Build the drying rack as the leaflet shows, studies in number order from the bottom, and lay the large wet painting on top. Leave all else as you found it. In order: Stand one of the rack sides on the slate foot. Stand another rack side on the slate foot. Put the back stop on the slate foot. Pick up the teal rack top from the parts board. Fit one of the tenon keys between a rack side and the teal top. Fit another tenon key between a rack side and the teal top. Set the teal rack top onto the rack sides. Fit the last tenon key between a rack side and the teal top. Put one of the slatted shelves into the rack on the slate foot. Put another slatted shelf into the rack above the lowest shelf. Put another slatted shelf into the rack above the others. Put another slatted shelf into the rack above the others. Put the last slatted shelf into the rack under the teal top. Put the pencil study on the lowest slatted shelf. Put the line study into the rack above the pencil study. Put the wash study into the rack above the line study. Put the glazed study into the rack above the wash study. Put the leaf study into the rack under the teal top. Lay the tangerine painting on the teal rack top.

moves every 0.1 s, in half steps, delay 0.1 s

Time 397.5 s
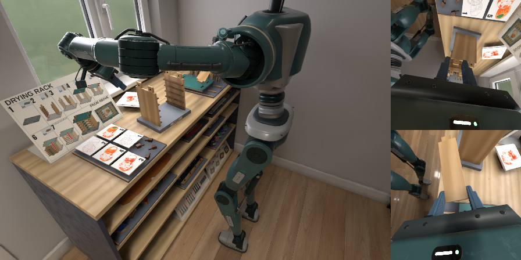C537 R514613552459573446409467525049e613566580 L429587436535582545420501561028e470536367

R448432423516486512500e441512511
R443436426520488513500e423510511
R434444430526490513500
R427450431530494511500
R422452434536496511500
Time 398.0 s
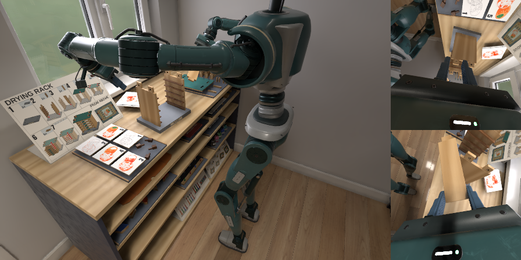C537 R498597531455578456412454508049e594570583 L429587436535582545420501561028e470536367

R418452436539498511500
R418454439539498511500
R419458440542496511500
R418474447544492511500
R419496459547488510500e395460440
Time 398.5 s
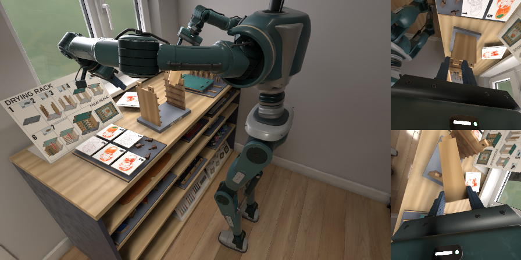C537 R476585514448584486417447486049e556565576 L429587436535582545420501560028e470536367

R421526471551482509500e417464443
R421552485558474507500e429482441
R422570494562470503500e438492441
R423578498561470498500
R429576501559472494500
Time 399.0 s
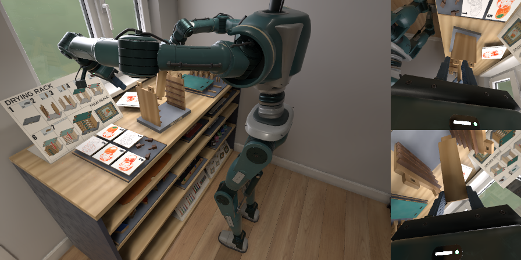C537 R455596509443580519427461444049e533558559 L429588436535582545420501560028e470536367

R438568500553476492500
R449558500543480491500
R462546500532484491500
R475534501522490493500
R485524502515494495500
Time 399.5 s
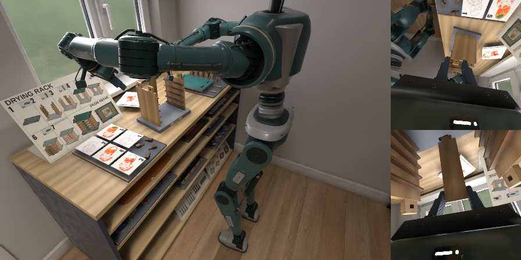C537 R440610508443572540437494422049e522559542 L429587436535582545420501560028e470537367

R492512500508496497500
hold
R500502500
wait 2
R500502500
R501504501
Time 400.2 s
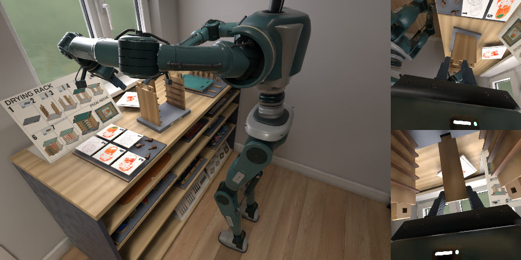C537 R439613508443570543439499421049e520560539 L429587436535582545420501560028e470537367

R501506501500502500500
R501508501
R501510499
R501510499
R500510500e497500494
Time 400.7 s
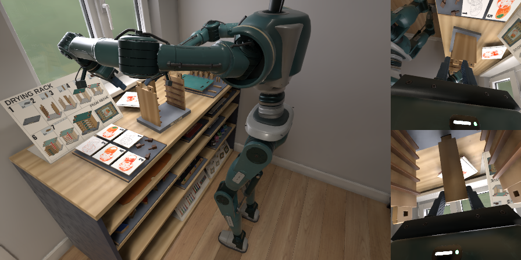C537 R439614508444571543438499421049e520561539 L429587436535582545420501560028e470537367

R500510500e500498500
R500510500
R500510500
R500508500
R500510500
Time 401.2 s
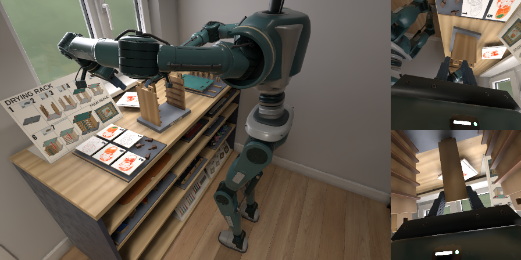C537 R439617508444570543438499421049e520562538 L429588436535582545420501560028e470537367

R500510500
R500506500
R500506500
hold
R500500500
hold
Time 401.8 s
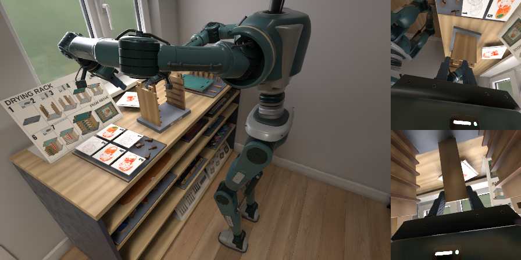C537 R439618508444570543438499421049e520563538 L429587436535582545420500560028e470537367

hold
hold
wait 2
R500500500500500500540
R500500500500500500540
R500500500500500500540
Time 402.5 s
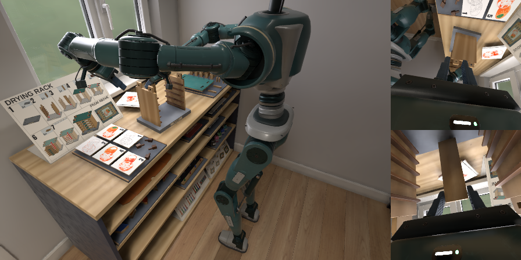C537 R439618508444570543438499421057e520563538 L429587436535582545420501560028e470537367

R500500500500500500540
R500500500500500500540
hold
hold
hold
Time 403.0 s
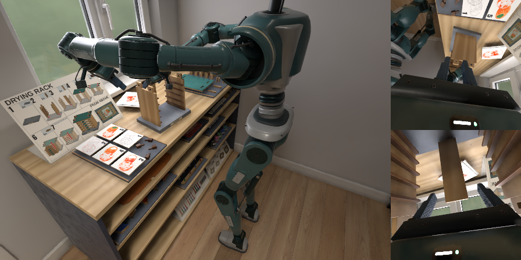C537 R439618508444570543438499421102e520563538 L429587436535582545420501560028e470537367

hold
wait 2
R506494497
R511486491
R520474483
R529464477
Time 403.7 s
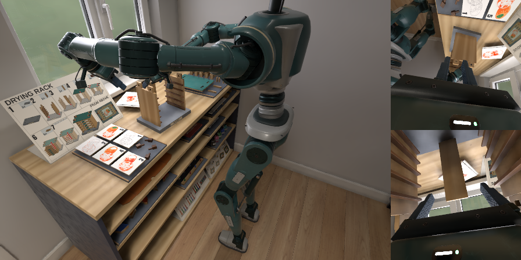C537 R440618508444570543438499421110e520562538 L429587436535582545420501560028e470537367

R537454471
R542448468499500499500
R545450465491500498500e503470511
R545456468483500498500e508480518
R545464468470500494500e516496530
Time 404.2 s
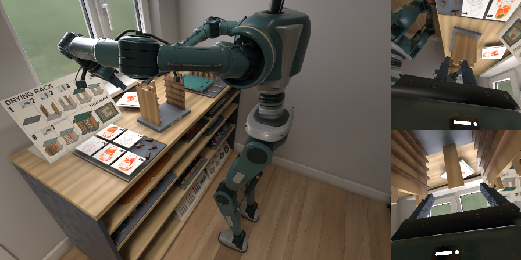C537 R449606501443571542439498421110e520556540 L429587436535582546420501561028e470537367

R545472468457498494500e522508539
R542480468447496493500e532524551
R542482468443494494500e543534560
R541482467440490497500e548538560
R541480467439486499500
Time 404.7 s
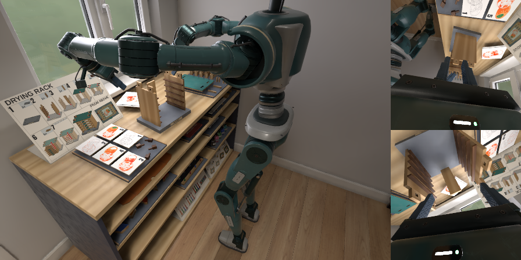C537 R461598492447584513440473425110e527560552 L429587436535582546420501560028e470537367

R540476468442482501500
R540476468445482504500
R538478475445482507500
R539482490447486508500
R539492517450496511500
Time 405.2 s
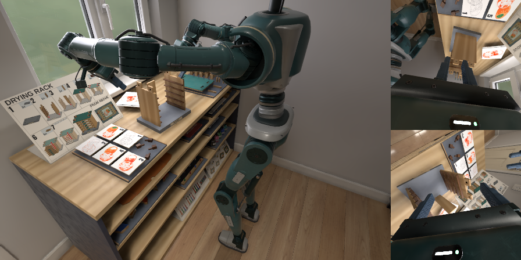C537 R472592483448576461451436441110e543573566 L429587436535582546420500560028e470537367

R539502543450508514500
R537514572451520515500e649546541
R538522592453528514500
R539524597454528512500
R536524592458526511500
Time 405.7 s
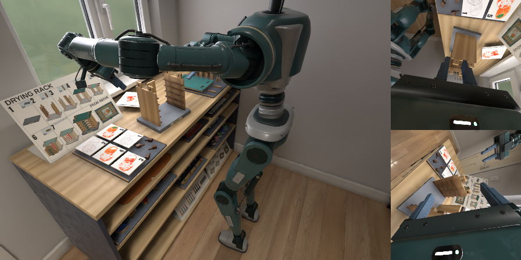C537 R484593497434540436459410485110e579587576 L429587436535582546420501560028e470537367

R530526586468526511500
R523528575481526509500
R523528567489524509500
R524532565495524509500
R528540571503530508500e570506474
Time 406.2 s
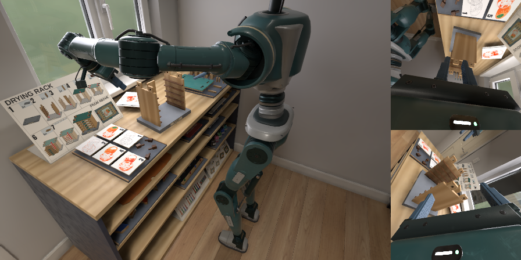C537 R491599517419518444468407516110e607586576 L429587436535582546420501560028e470537367

R532546575510534507500e569504471
R537556585517540505500
R540564593522548506500
R544568600523554505500e568530437
R549570604521554500500e558532433
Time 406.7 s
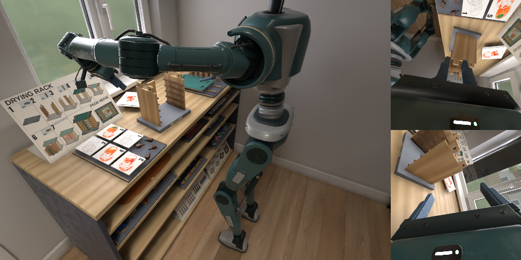C537 R500611538405515473480404517110e626590566 L429588436535582546420501560028e470537367

R550570602518554498500e545532438
R549568598515554498500e531538439
R545562590511550497500e517536448
R542556581508544497500
R534546566506536497500
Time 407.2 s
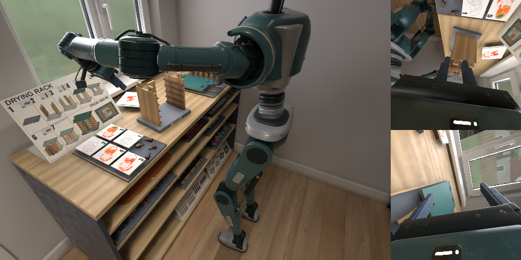C537 R514630568405516528486401508110e637599549 L429587436535582546420501560028e470537367

R526534548504528496500
R517524532503518497500
R511514521501512499500
R506506511
hold
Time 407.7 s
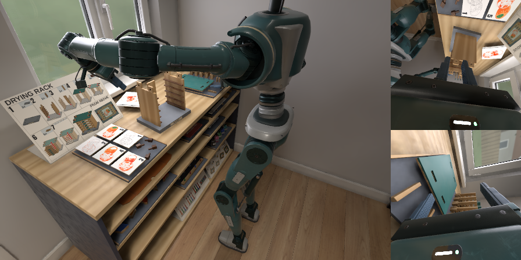C537 R520639580415517549485401508110e637603544 L429587436535582545420501560028e470537367

hold
R497504500
R496508502
R492512503
R490516505
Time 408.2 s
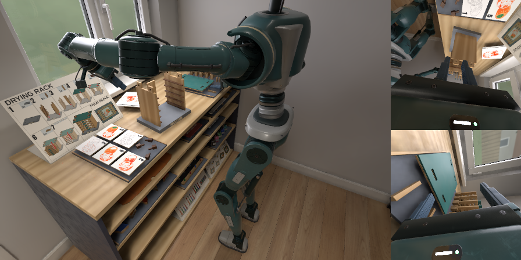C537 R520640581415517550485401508110e637604544 L429587436535582545420501560028e470537367

R486516506
R485512508
R482508511
R481504512
R481500509
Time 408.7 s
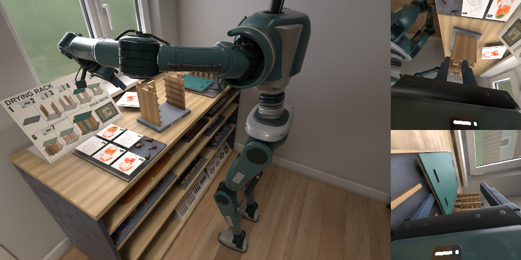C537 R516643583415517550485401508110e633608543 L429587436535582545420501560028e470537367

R483500509
R488500508
R493500505
hold
R499500501
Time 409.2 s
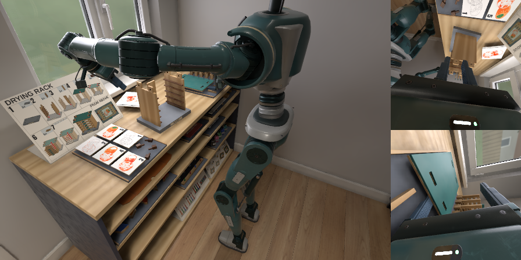C537 R513643585415517550485402508110e629609545 L429587436535582545420500560028e470537367

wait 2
R499500501501500501460
R499500501501500501460
R500500500499500501460
R500498500500500500460
R500500500500500500460
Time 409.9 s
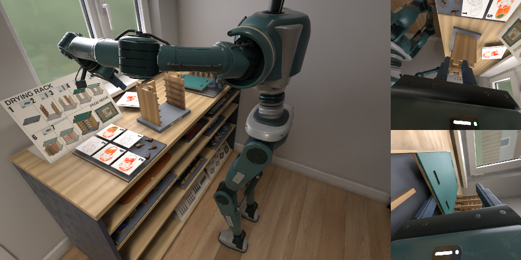C537 R512644585415517550485401508087e629610545 L429587436535582545420501560028e470537367

R500500500500500500460
R500500500500500500460
R500500500500500500460
R500500500500500500460
R500500500500500500460
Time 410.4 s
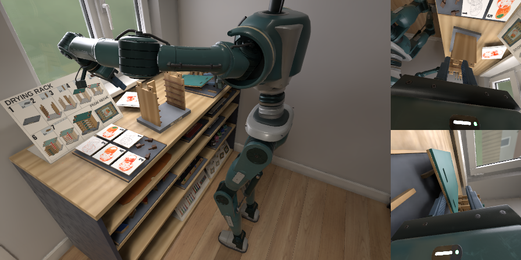C537 R512644585415517550485401508042e629610545 L429587436535582545420501560028e470537367

R500500500500500500467
hold
hold
hold
R499492499
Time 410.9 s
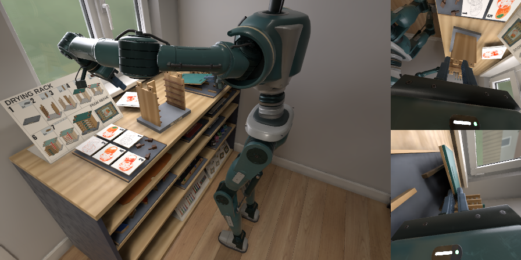C537 R513644585415518550485402509009e629609545 L429587436535582545420501560028e470537367

R499486499
R500476500503500506500
R500462500506500511500
R497448497508498515500
R493438493511494518500
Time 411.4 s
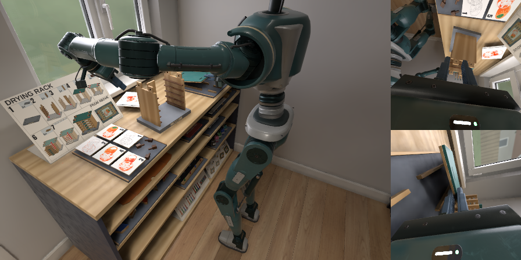C537 R513639585415514550488401507008e630608545 L429587437535582545420501560028e470537367

R485432481509486519500
R474428463507476520500e504486517
R462420447502466518500e498466547
R452416434499454516500
R447418425498448511500
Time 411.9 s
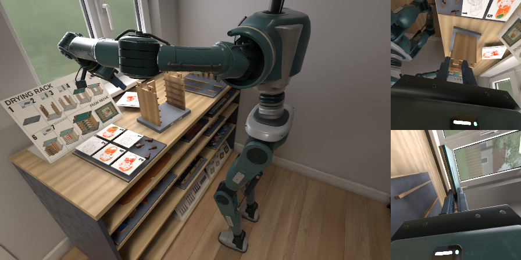C537 R507621577406498534503400501008e631605548 L429587436535582545420501560028e470537367

R445420418496446510500
R449430419498448509500
R455446427497454506500
R457456431499458504500
R456468433500460503500
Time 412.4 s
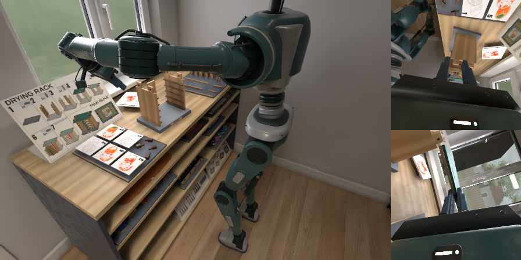C537 R494604558401492490508400506008e619586571 L429588436535582545420501560028e470537367

R454476431501460501500
R454484429503460500500
R451490420504456498500
R451498417506454500500
R454502420506456500500
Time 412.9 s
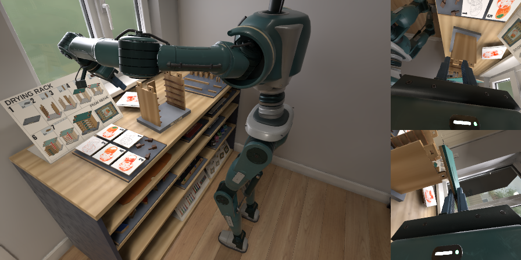C537 R481597537414494450503400506008e599579580 L429587436535582545420501561028e470537367

R460504431506462500500
R469502445504470501500
R477500457501476501500
R486502474501484501500
R491500486501492501500
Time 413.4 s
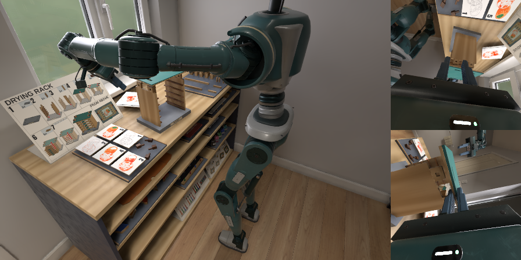C537 R472598520436499423501400501008e576576580 L429587436535582545420501560028e470537367

R495498493499498501500
hold
R500498500496500502500
hold
hold
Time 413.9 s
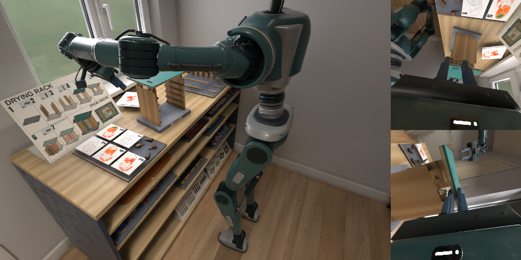C537 R470599518439499421501400500008e573576580 L429587436535582545420501560028e470537367

hold
R501500499
R501502499
R501506499
R501508499
R501510499500500500500
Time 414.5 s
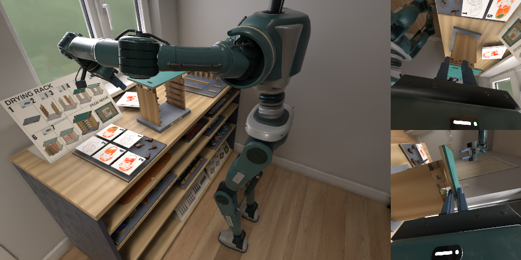C537 R471599518439499421501400501008e573576579 L429587436535582545420501560028e470537367

R501508499
R501508499
R500510500
R500510500
R500510500500500500500
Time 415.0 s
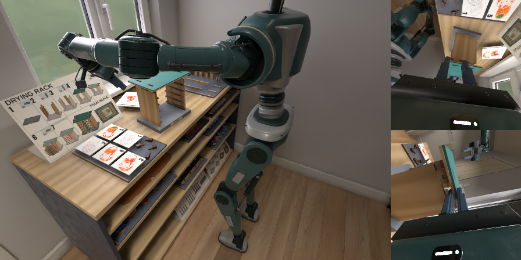C537 R471603517439500421500400500008e573577579 L429587436535582545420501560028e470537367

R500510500
R500508500
R500510500
R500510500
R500510500
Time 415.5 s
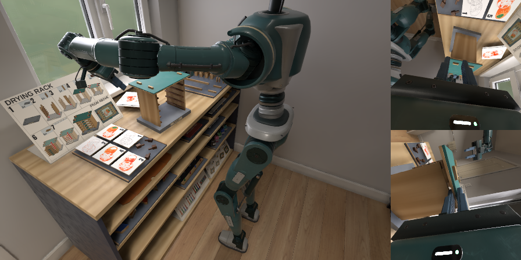C537 R471605517439501421500400499008e573578578 L429587436535582545420501560028e470537367

R500508500
R500508500
R500508500
R500508500500500500500
R500506500
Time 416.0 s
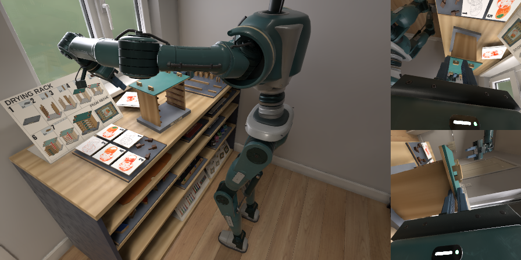C537 R471608517439500421501400500008e572580578 L429587436535582545420501560028e470537367

hold
R500506500
hold
R500500500500500500500
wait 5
R500500500501500499500 L506512497499508504500
L515528492498518511500e502518489
L525550485495532520500
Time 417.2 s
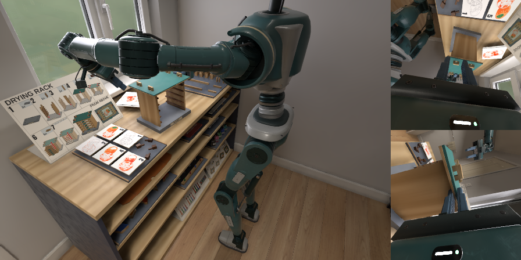C537 R471608517439500421500400500008e572580578 L429588436535582544422500562028e470537367

L533568481493544526500
L540586482490556532500
L543600488489564536500
L542606498486566536500
L539608508485564535500
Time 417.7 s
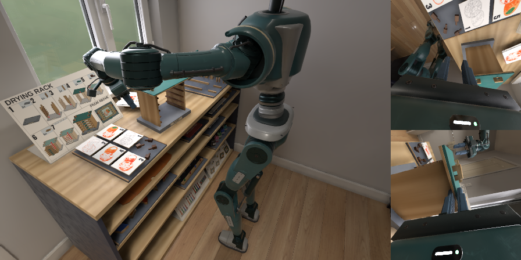C537 R471608517439500421500400500008e572580578 L437605433529592527451490587028e471542363

L529606518487558532500
L521602524490548526500e472528542
L513592528491536522500e472540545
L506580529494526516500
L504564525496518513500
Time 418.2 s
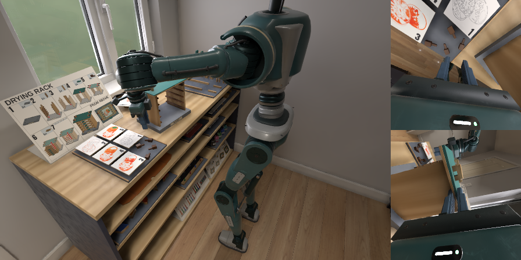C537 R471608517439500421500400500008e572580578 L445636437508600503507497600028e465549372

L501548517496512510500
L501530511499508507500
L499518507
L500508503
hold
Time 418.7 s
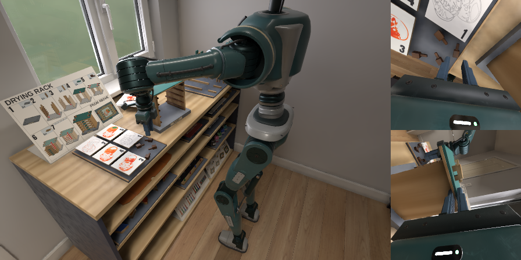C537 R471608517439500421500400500008e572580578 L446648442500600500519500598028e461553380

hold
L500506500
L499516499
L499526499499498501500
L499530499
